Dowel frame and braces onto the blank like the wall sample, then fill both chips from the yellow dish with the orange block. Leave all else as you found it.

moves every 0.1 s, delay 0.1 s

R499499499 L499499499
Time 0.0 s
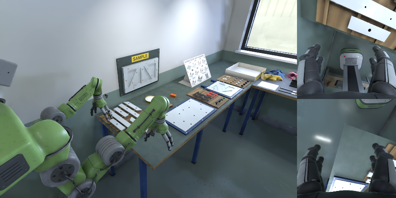C531 R515667419500600500412500547126t518426647i518574647m482574647r482426647e460632372 L418673489500600500588500453126t518574647i518426647m482426647r482574647e371632431

R499497499 L499497499
R499491500e501493501 L499492499e501492501
R499483500e501485501 L499484500e501485501
R498476499e501478501 L498476500e501478502
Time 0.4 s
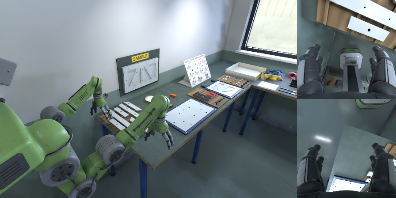C531 R515663419500600500412500547126t518426647i518574647m482574647r482426647e460628372 L418669489500600500588500453126t518574647i518426647m482426647r482574647e371629431

R498473499e501475501 L498473499e501475502
R498474499e501475501 L498474499e501475501
R499475499e501476501 L499475499e501476501
R499476499e501477501 L499476499e501477501
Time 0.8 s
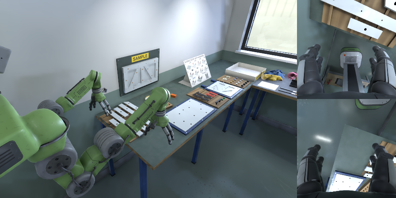C531 R515653419500600500412500547126t518426647i518574647m482574647r482426647e460618372 L418659489500600500588500453126t518574647i518426647m482426647r482574647e371618431

R499476500e501477501 L499476499e501477501
R499476500e501477501 L499477499e501477501
R499476499e501478501 L499477499e501477501
R498477499e501479501 L499478499e501479502
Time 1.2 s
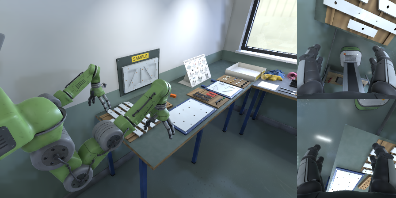C531 R515643419500600500412500547126t518426647i518574647m482574647r482426647e460608372 L418649488500600500588500453126t518574647i518426647m482426647r482574647e371608431

R498483499e500483501 L498483500e500483501
R499490499e500491501 L498491500e500490501
Re501497501 Le500496501
R499499500
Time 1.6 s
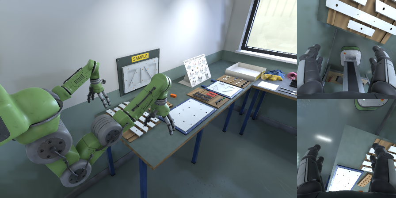C531 R515639418500600500412500547126t518426647i518574647m482574647r482426647e460604372 L418645489500600500588500453126t518574647i518426647m482426647r482574647e371604431

hold
hold
R502508490 L499503499500492500500t500499500i500501500m500501500r500499500
R507519480 L499508499500484500500t500493500i500507500m500507500r500493500
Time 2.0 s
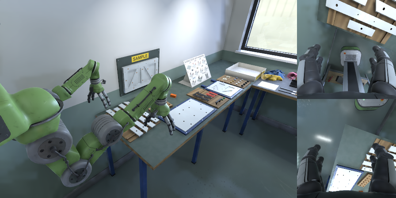C531 R516640418500600500412500547126t518426647i518574647m482574647r482426647e460605371 L418645489500600500590500456126t518574647i518426647m482426647r482574647e371604431

R512530471 L499511498500480500500t500488500i500512500m500512500r500488500
R516535465 L499510499500480500500t500489500i500511500m500511500r500489500
R517538461 L499510499500480500500t500491500i500511500m500511500r500489500
R517537459 L499511499500480499500t500494500i500511500m500511500r500489500
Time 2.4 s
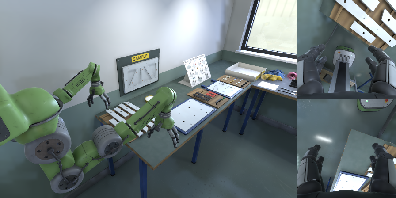C531 R522654404499600500412499547126t518426647i518574647m482574647r482426647e460616365 L418650489500600499599500484103t518560647i518440647m482440647r482560647e371609431

R516534456 L498511499500480499500t500496500i500511500m500511500r500489500
R515529453e500513489 L498510500500480500500t500495500i500511500m500511500r500489500e500508500
R514520449 L498510500500480500500t500493500i500511500m500511500r500489500e500507500
R513512446 L499511499500480500500t500492500i500511500m500511500r500489500
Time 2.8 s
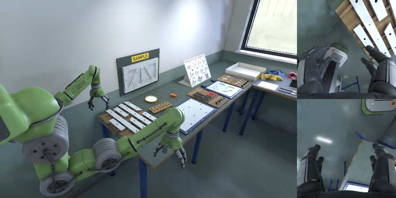C531 R529666385499600500412499547126t518426647i518574647m482574647r482426647e460623356 L418654489500600499599500513082t518553647i518454647m482454647r482546647e371613431

R510506443 L498512499500480500500t500491500i500511500m500511500r500489500
R507500443 L499509499501481500500t500491500i500512500m500512500r500488500
R503499442 L498511499500481500500t500491500i500512500m500512500r500488500
R500499442 L499511500500480500500t500491500i500512500m500512500r500488500
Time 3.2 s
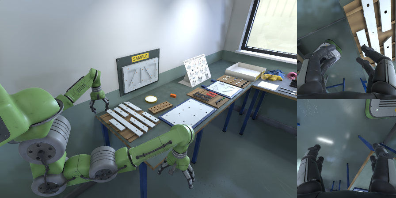C531 R532668361500600501412499547126t518426647i518574647m482574647r482426647e458624348 L418660488500600499592500540057t518541647i518468647m482468647r482532647e371619431

R497499442 L499510500500480500500t500489500i500513500m500513500r500487500
R494499442 L499510500501480500500t500488500i500511500m500511500r500489500
R491499443 L498511499500480500500t500487500i500506500m500506500r500494500
R488499443 L498511499500480499500t500487500i500504500m500504500r500496500
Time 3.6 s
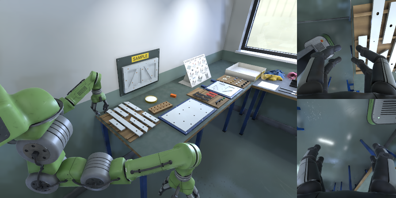C531 R530668337500600501412500547126t518426647i518574647m482574647r482426647e455624341 L418664488500600500576500565029t518527647i518481647m482481647r482519647e371624431

R485499444 L499510500500480499500t500493498i500511497m500511497r500489497
R483499446 L499510500500482500500t500498500i500501500m500501500r500499500
R484499453 L499506500500489500500t500498500
R486499463
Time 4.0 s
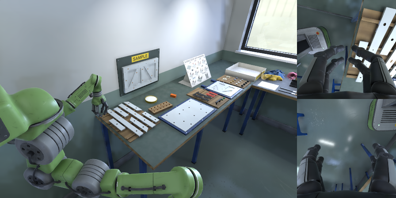C531 R524668316500600501412500547126t518426647i518574647m482574647r482426647e452625335 L418668488500600500559500581019t518519647i518485646m482485646r482515646e371628431

R491499478 L499499499500499500500i500498500m500498500r500502500
hold
hold
L498500500
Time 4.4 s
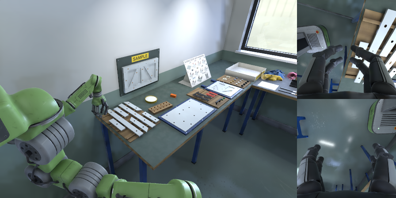C531 R522668310500600500412500547126t518426647i518574647m482574647r482426647e451625333 L418668488500600499558500582019t518518647i518483647m482483647r482517647e371628431

hold
hold
L498498499
R498498499
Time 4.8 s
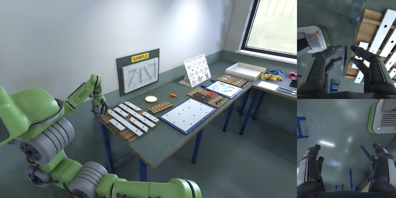C531 R522668310500600500412500547126t518426647i518574647m482574647r482426647e451625333 L418668488500600500558500582019t518518647i518483647m482483647r482517647e371628431

L498499499
hold
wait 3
B501497502
B501494503
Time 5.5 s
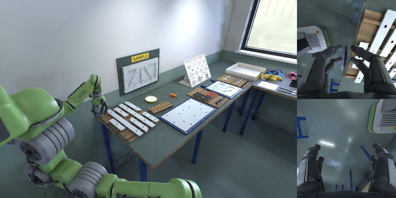C531 R522668310500600500412500547126t518426647i518574647m482574647r482426647e451625333 L417668488500600499558500582019t518518647i518483647m482483647r482517647e371628431

B502490505
B503487507
B504484509
B504481510
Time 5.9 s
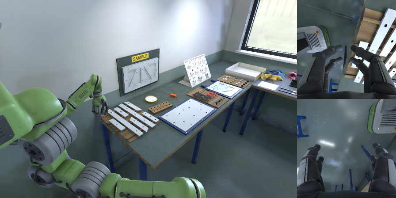C531 R526668312500600500411500546126t518426647i518574647m482574647r482426647e457625334 L419668488500600499556500583019t518518647i518483647m482483647r482517647e374628430

B505478512
B506475514
B507472516
B507469517
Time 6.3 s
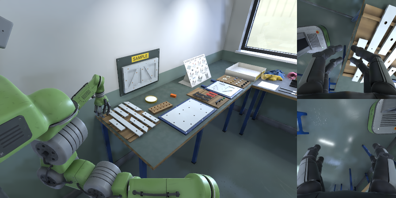C531 R537668315500600500409500542126t518426647i518574647m482574647r482426647e467625334 L423668487500600499553500585019t518518647i518483647m482483647r482517647e381628427

B508466518
B508463520
B509460522
B510458524
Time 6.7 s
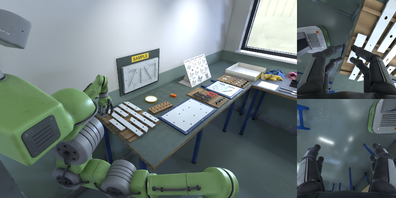C531 R553668320500600500407500537126t518426647i518574647m482574647r482426647e483625336 L430668486500600499549500587019t518518647i518483647m482483647r482517647e392628423

B511456525
B512453526
B512450527
B512448528
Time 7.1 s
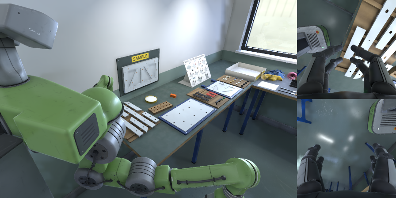C531 R573668329500600500405500531126t518426647i518574647m482574647r482426647e502625340 L439668485500600500542500591019t518518647i518483647m482483647r482517647e405628420

B513446530
L499499499 B514444531
B514442532
B514440533
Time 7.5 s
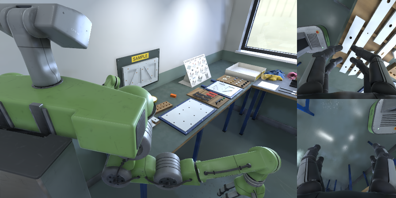C531 R597668341500600500402500522126t518426647i518574647m482574647r482426647e526625346 L449668485501600500534500594019t518518647i518483647m482483647r482517647e422628417

B515439534
B516437535
B516436535
B516434536
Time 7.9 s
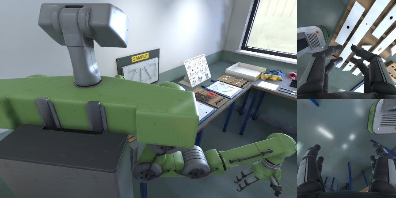C531 R622668357500600500401500512126t518426647i518574647m482574647r482426647e551625355 L461668486501600500525500597019t518518647i518483647m482483647r482517647e441628416

B517433537
B517432537
B518432538
B518431538
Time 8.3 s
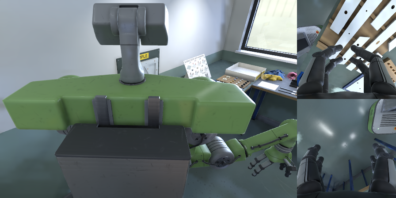C531 R648668377500600500400500502126t518426647i518574647m482574647r482426647e577625368 L474668488501600500514500599019t518518647i518483647m482483647r482517647e461628417

B518430539
B517430539
B517430539
B517430538
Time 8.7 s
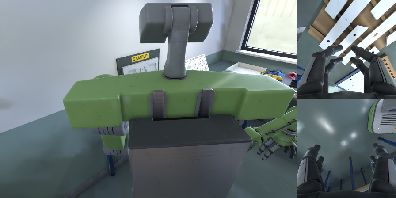C531 R672668401500600500400500491126t518426647i518574647m482574647r482426647e603625384 L486668492500600500503500600019t518518647i518483647m482483647r482517647e482628419

B518429539
B518430539
B518430539
B517431538
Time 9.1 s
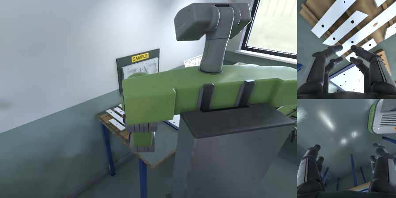C531 R693668428500600500402500480126t518426647i518574647m482574647r482426647e627625403 L499668498501600500492500600019t518518647i518483647m482483647r482517647e502628425

B517431538
B517433537
B517433537
B517434536
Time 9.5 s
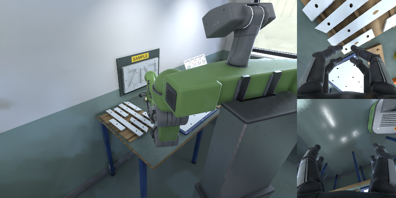C531 R711668456500600500405500469126t518426647i518574647m482574647r482426647e647625424 L510668504501600500481500598019t518518647i518483647m482483647r482517647e521628432

B516435536
B516437535
B515438534
B515440533
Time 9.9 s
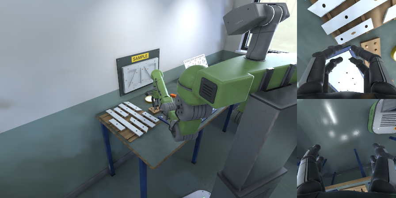C531 R725668484500600500409500459126t518426647i518574647m482574647r482426647e665625445 L520668511501600500471500596019t518518647i518483647m482483647r482517647e539628441

B514442532
B514444531
B513446530
B513448529
